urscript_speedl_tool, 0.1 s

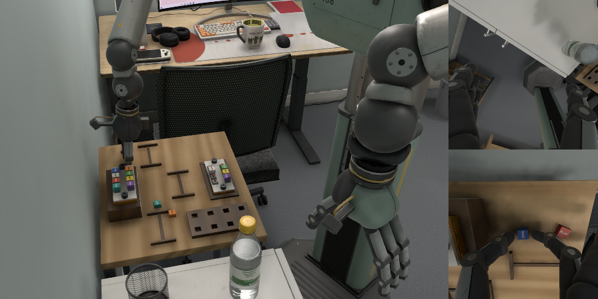R -271 786 997, -13 99 -5, -30 1 96, 25, tips 0 -22 145, 23 102 129, 0 20 147, -23 103 129. L 199 534 459, 0 100 0, -65 0 76, 126, tips 0 76 145, 23 -74 147, 0 -74 147, -23 -74 147. Camera 1629, 0 60 80, 100 -1 0

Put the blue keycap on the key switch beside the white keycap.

speedl(in_tool([-0.003, 0.004, 0.017, 0.00, 0.00, 0.00]), a=5) # right
rq_move(204) # right
set_thumb([0.000, 0.000, 0.000]) # right
set_index([0.000, 0.000, 0.000]) # right
set_middle([0.000, 0.000, 0.000]) # right
set_ring([0.000, 0.000, 0.000]) # right
speedl(in_tool([0.000, 0.000, 0.000, 0.00, 0.00, 0.00]), a=5) # left
rq_move(0) # left
set_thumb([0.000, 0.000, 0.000]) # left
set_index([0.000, 0.000, 0.000]) # left
set_middle([0.000, 0.000, 0.000]) # left
set_ring([0.000, 0.000, 0.000]) # left
